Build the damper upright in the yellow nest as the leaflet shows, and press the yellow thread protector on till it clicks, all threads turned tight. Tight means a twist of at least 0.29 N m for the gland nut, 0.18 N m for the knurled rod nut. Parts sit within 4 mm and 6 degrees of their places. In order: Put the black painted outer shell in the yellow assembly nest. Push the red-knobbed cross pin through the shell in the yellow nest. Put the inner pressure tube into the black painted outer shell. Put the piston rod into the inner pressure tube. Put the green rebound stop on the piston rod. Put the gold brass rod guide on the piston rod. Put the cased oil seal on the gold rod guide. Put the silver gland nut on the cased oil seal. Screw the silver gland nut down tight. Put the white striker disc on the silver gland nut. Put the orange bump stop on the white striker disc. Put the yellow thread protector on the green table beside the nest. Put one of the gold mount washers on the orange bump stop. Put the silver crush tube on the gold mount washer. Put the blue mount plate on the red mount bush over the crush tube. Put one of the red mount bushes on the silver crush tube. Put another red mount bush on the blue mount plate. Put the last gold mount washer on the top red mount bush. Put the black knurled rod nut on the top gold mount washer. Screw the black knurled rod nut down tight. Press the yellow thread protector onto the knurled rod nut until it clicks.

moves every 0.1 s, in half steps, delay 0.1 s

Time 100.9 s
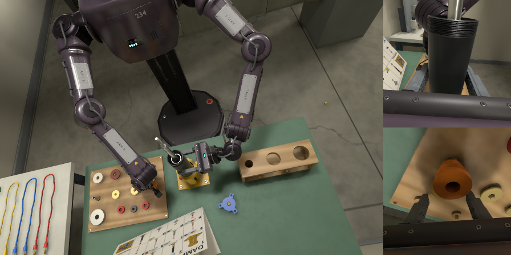C564 R394755304471593524436500423065e384645339 L445704305402510485485500599060e526651386

hold
R498500506
hold
R498496506500500500460
R498496506500500500460
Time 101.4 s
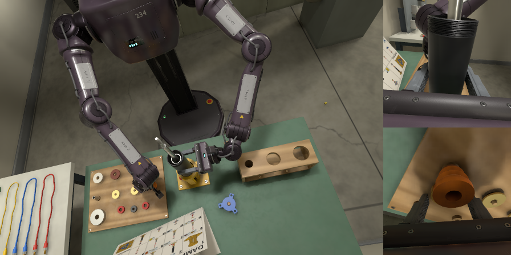C564 R394757303471593524436500423065e387648341 L445704305402510485485500599060e526651386

R498498506500500500460
hold
hold
R496496505500500500460
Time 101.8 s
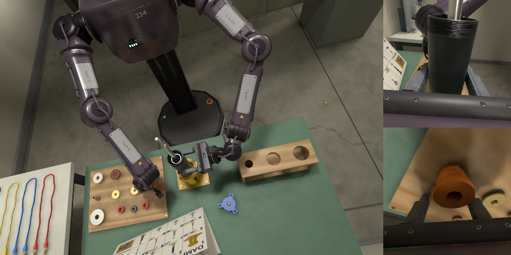C564 R394757303471593524436500423064e387648341 L445704305402510485485500599060e526651386

R496496505500500500490
R496496505500500500490
R496496505500500500490
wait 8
R498496508
R497494510
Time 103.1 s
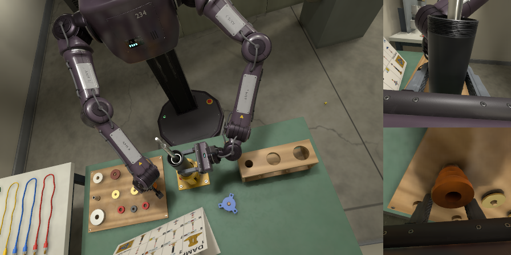C564 R394757303471593524436500423053e388649341 L445704305402510485485500599060e526651386

hold
hold
hold
R493490510
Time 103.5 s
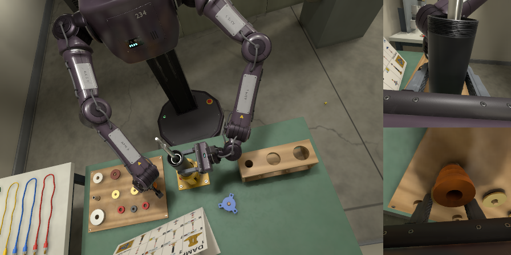C564 R394757304471593524436500423053e386648341 L445704305402510485485500599060e526651386

R489484516
R487480517498500499500
R486478519499500498500
R489470516494496486500
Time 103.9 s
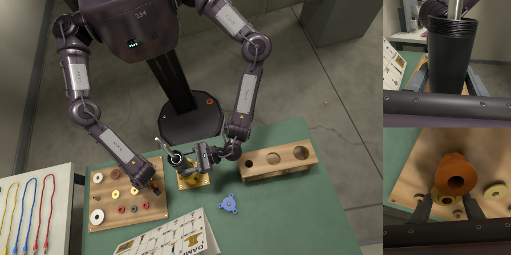C564 R392755306471593523437500423053e380644338 L445704305402510485485500599060e526651386

R496464513489494474500e384462490
R496466513486494469500e378474505
R494476513485494471500e396482514
R497484510487492471500e415488519
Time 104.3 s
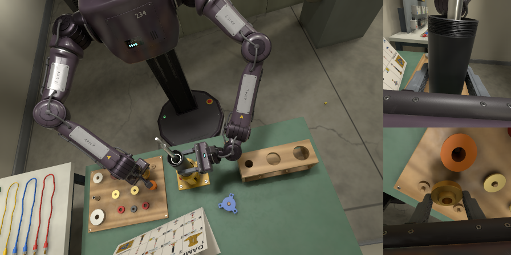C564 R391748309488598514440504420053e356636337 L445704305402510485485500599060e526651386

R500492508487492471500
R498496508485494471500
R495498509484492468500
R495498509484492468500
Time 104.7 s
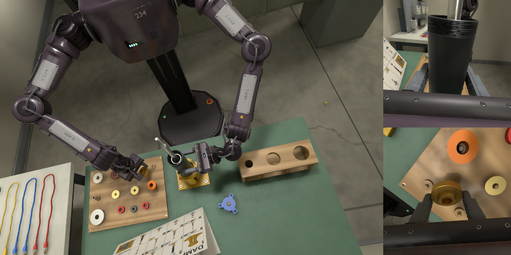C564 R390747310509600503446507416053e337634343 L445704305402510485485500599060e526651386

R493498510485492466500
R493498510485492466500
R493500510485492466500
R493500510484492468500
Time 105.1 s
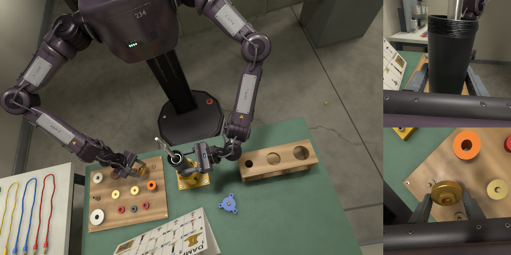C564 R389747312531595494453509412053e322634353 L445704305402510485485500599060e526651386

R495498511484492468500
R495496511485492466500
R493496510485492466500
R491496510484492468500
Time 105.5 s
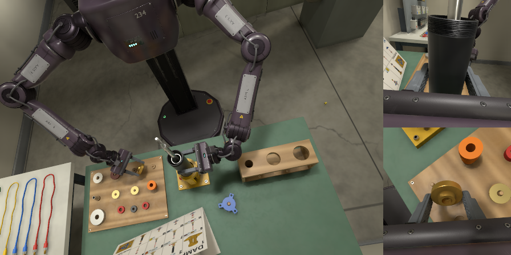C564 R387747314556581485462509408053e313635362 L445704305402510485485500599060e526651386

R492496512482492468500
R494498513485492466500
R495498511484492468500
R498498508485492471500
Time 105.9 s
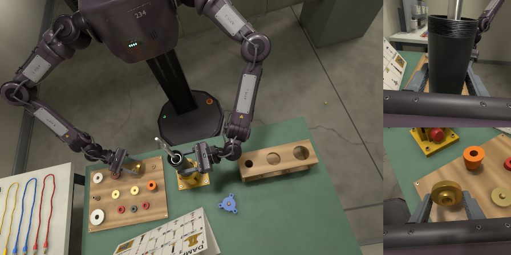C564 R386747316575563480469506405053e310638368 L445704305402510485485501599060e526651386

R498500506488494476500
R498506506490496478500
R496514507491496481500
R498518508490496483500
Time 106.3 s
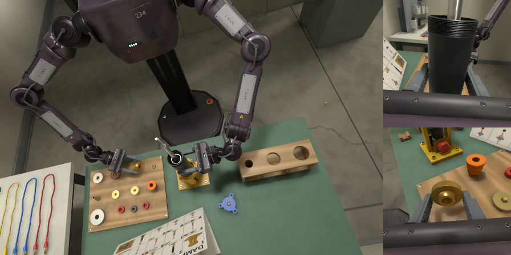C564 R385748317586546479475502403053e312645368 L445704305402510485485500599060e526651386

R501520504492496485500
R501512502
R501502502499500498500
hold
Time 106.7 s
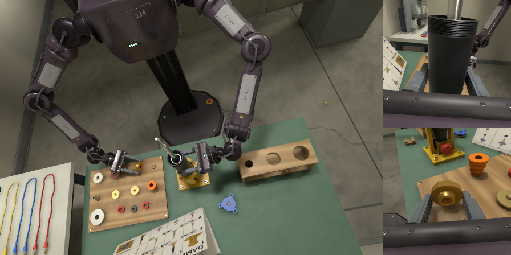C564 R385752317590538479477500403053e316654369 L445704305402510485485500599060e526651386

hold
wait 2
R502498501
R505498497
hold
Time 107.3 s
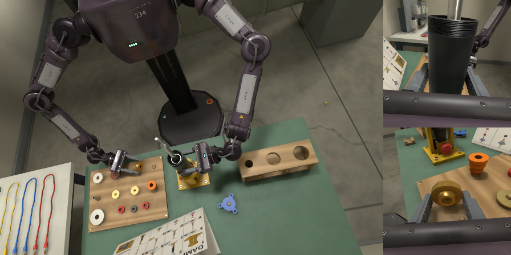C564 R385752317590538479477500403053e316654369 L445704305402510485485500599060e526651386

hold
hold
R499502502
R499506502
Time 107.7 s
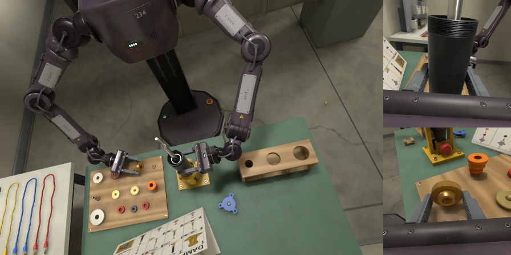C564 R385752317590538479477500403053e316654369 L445704305402510485485500599060e526651386

R501506502
R502502501
R501500502
R501500502
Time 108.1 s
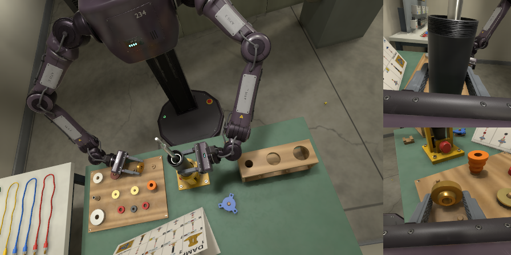C564 R385754316590538479477500403053e317656369 L445704305402510485485500599060e526651386

hold
R501500502500500500511
hold
hold
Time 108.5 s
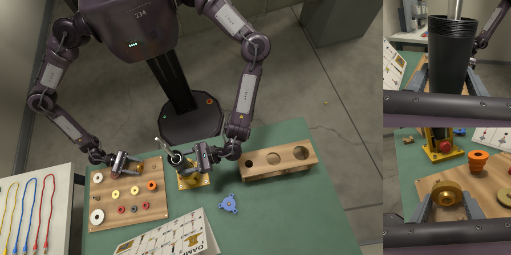C564 R385754317590538479477500403053e318656369 L445704305402510485485501599060e526651386

hold
hold
hold
hold
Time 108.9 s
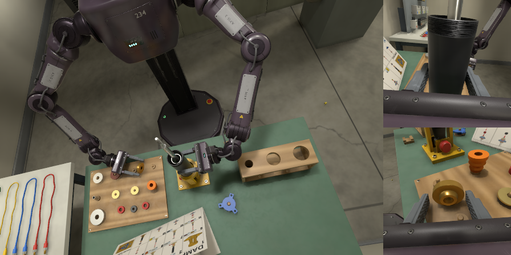C564 R385754317590538479477500403064e318656369 L445704305402510485485500599060e526651386

hold
hold
hold
hold
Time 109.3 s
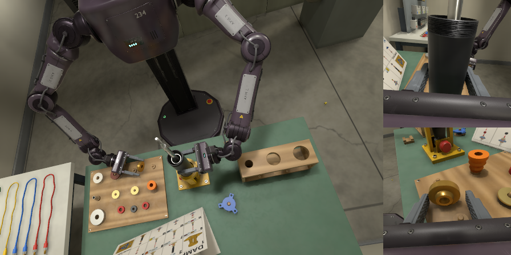C564 R385754317590538479477500403064e318656369 L445704305402510485485500599060e526651386

hold
R501498502502500509503
R502498501503500518500
R502496501505500526500
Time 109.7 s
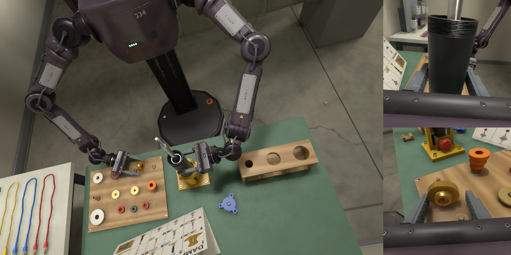C564 R385754317589540479477500403064e317655368 L445704305402510485485500599060e526651386

R501496502507500533500
R501496502508500538500
R501498504510500538500
R501498504510500538500e505462476
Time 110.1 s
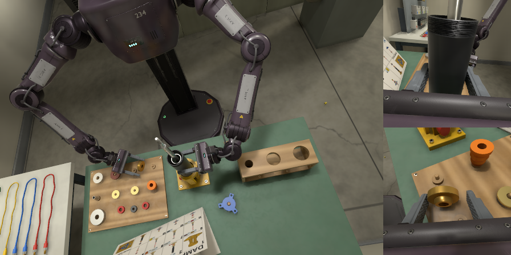C564 R386754317575564482476500403067e314644365 L445704305402510485485500599060e526651386

R503498503508498538500
R504496501508498538500
R503498503508500538500
R501498502509500536500
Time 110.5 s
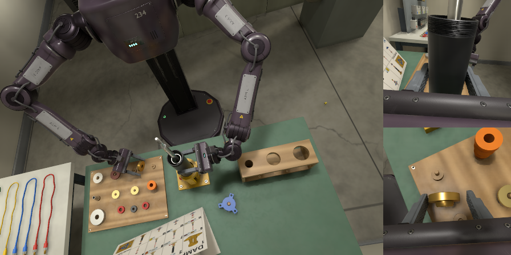C564 R386754317554583487477500403067e315636361 L445704305402510485485500599060e526651386

R501498502509500536500
R503496503508500538500
R503496503508500538500
R502498501508500538500
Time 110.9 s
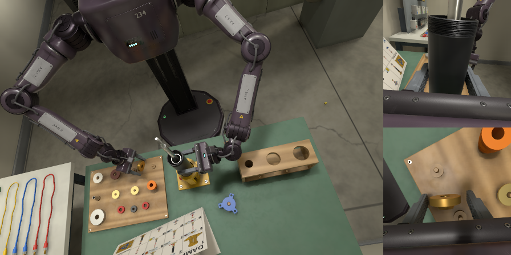C564 R386754317529595493477499403067e321634354 L445704305402510485485500599060e526651386

R502498501508500538500
R503498503508500538500
R503498503508500538500
R503498505510500536500
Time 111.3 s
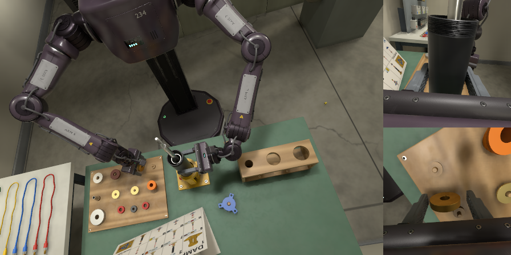C564 R386753317501600499477499403067e334633344 L445704305402510485485500599060e526651386

R501498502510500536500
R501498502508500538500
R501498504508500538500
R501500504508500538500
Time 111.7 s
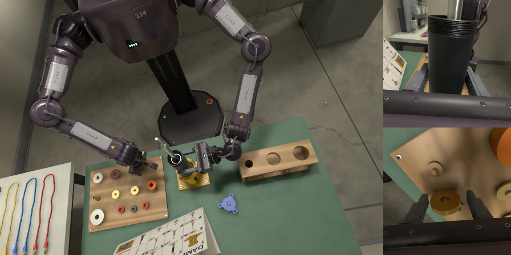C564 R386753317474596506478500403067e353636337 L445704305402510485485500599060e526651386

R501498504509500536500
R503496503506500529500
R501498502504498522500
R499498504502498513500
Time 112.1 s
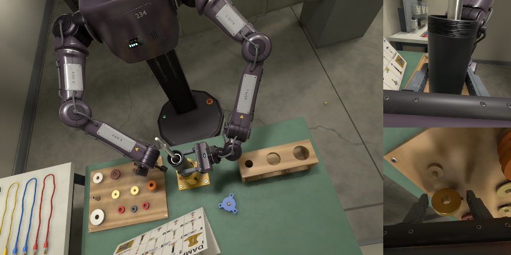C564 R387753317451587511478500403067e373641337 L445704305402510485485500599060e526651386

R499498504
hold
hold
hold
hold
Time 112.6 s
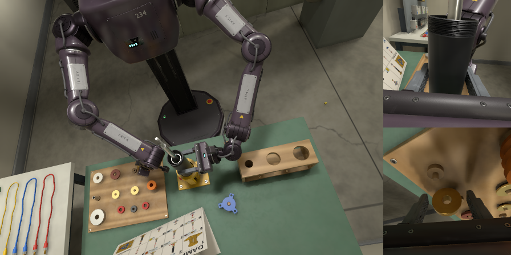C564 R387753317448585512478500402067e379643338 L445704305402510485485501599060e526651386

R498500501
hold
R497498503
hold
hold
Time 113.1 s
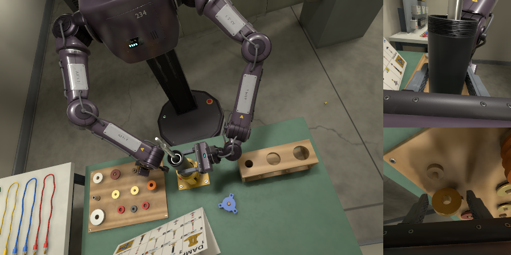C564 R387753318448585512478500402067e378643338 L445704305402510485485500599060e526651386

R499498502500500500460
R499498502500500500460
R499498502500500500460
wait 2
R499498502500500500460
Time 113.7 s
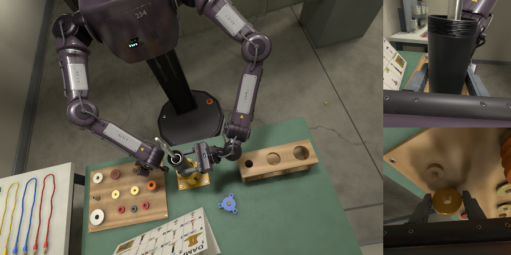C564 R387753317448585512478500402052e378643338 L445704305402510485485500599060e526651386

R499498502500500500490
R499498504500500500490
R499498504498500499490
hold
hold
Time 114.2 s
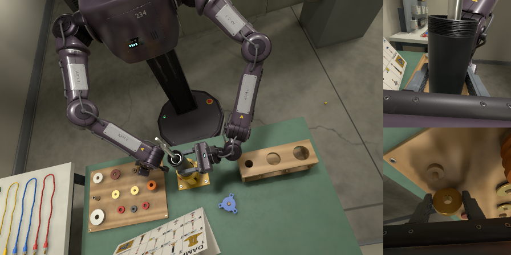C564 R387753318448585511478500402052e378643338 L445704305402510485485500599060e526651386

hold
hold
R498492501
R498484501501500498500
R499482502499500489500
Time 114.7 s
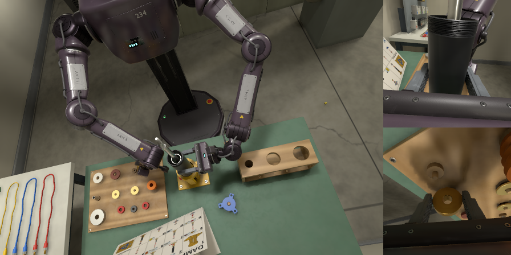C564 R387752317449585511478500402052e378643337 L445704305402510485485500599060e526651386

R499482502497500480500
R499480502496498472500
R499480502495498467500
R499478502495498465500e411464506
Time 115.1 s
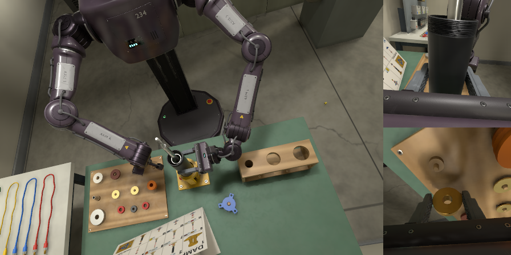C564 R387749317463593508479501402052e365637336 L445704305402510485485500599060e526651386

R501478502495498465500
R501482502494500469500
R501488502496500472500
R504490501496498470500
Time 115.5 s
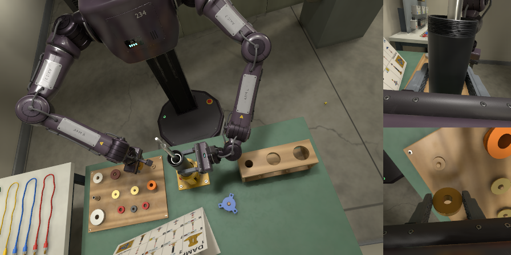C564 R387745318487599504480501402052e345630339 L445704305402510485485500599060e526651386

R506490500495498467500
R506488502495498467500
R503488503495498465500
R504488501493498465500
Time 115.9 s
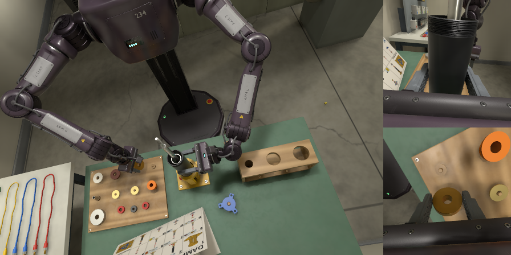C564 R388743317512599500483502402052e330629346 L445704305402510485485500599060e526651386

R504488501493498465500
R504488501493498465500
R506486502493498465500
R504486501495498465500
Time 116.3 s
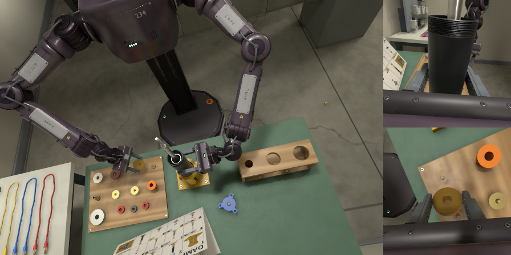C564 R389741317535594496484502401052e318629356 L445704305402510485485500599060e526651386

R504484501495498465500
R504484501493498465500
R504484501493498465500
R501484502494498463500
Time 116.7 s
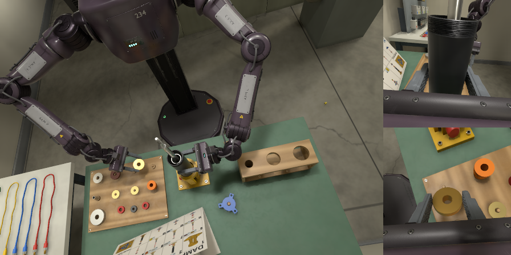C564 R390738317561579493487501401052e311630364 L445704305402510485485500599060e526651386

R501484502493498465500
R501484502494500469500
R502484501496500472500
R501488502498498479500
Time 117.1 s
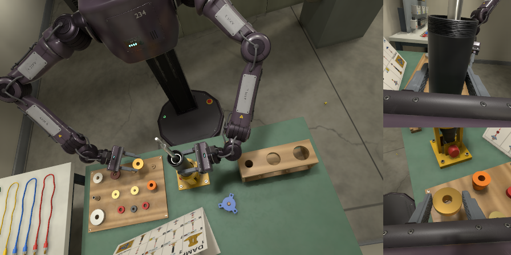C564 R390735317579561490488500401052e308633368 L445704305402510485485500599060e526651386

R501492502498498485500
R501494502
hold
hold
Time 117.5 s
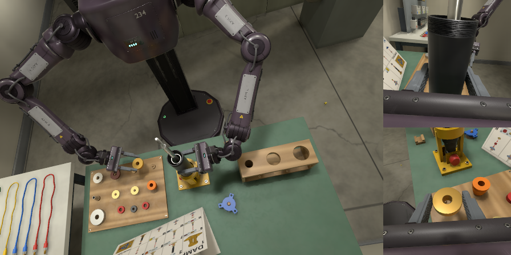C564 R390734317584553491489500401052e309635368 L445704305402510485485500599060e526651386

hold
hold
hold
R504496501
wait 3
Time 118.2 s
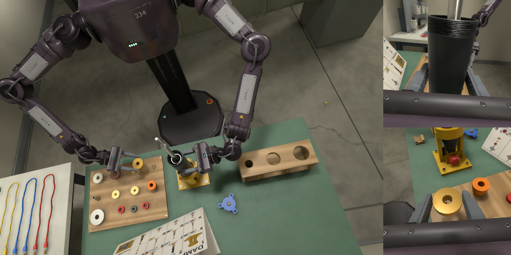C564 R390734317584553491489500401052e309635368 L445704305402510485485500599060e526651386

R504476501
R508452500
R515434498
R517422499
